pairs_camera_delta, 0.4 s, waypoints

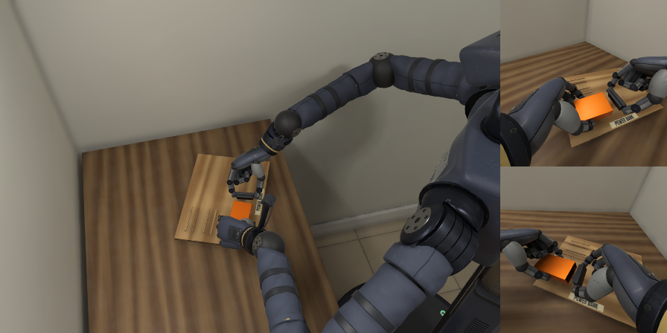R -14 72 1374, -3 95 33, -99 -7 11, 28, tips 15 17 124, 15 76 125, 6 45 63, -10 43 56, -22 42 51. L -32 143 1336, 14 -3 99, 98 16 -13, 29, tips 15 -16 124, 15 -74 125, 6 -45 63, -10 -42 56, -22 -42 51. Base. Camera 1192, -1 -63 -78

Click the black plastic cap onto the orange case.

R: position x=-1 y=+9 z=-2 rotation rx=+0.5 ry=-0.1 rz=+0.7 grip=-15 thumb thumb_x=+2 thumb_y=+23 thumb_z=-5 index index_x=+3 index_y=-23 index_z=-5 middle middle_x=+0 middle_y=+0 middle_z=+0 ring ring_x=+0 ring_y=+0 ring_z=+0 little little_x=+0 little_y=+0 little_z=+0 | L: position x=+0 y=+0 z=-1 grip=-15 thumb thumb_x=+2 thumb_y=-23 thumb_z=-5 index index_x=+3 index_y=+22 index_z=-5 middle middle_x=+0 middle_y=+0 middle_z=+0 ring ring_x=+0 ring_y=+0 ring_z=+0 little little_x=+0 little_y=+0 little_z=+0 | base forward=+0 left=+0 turn_left=+0.0
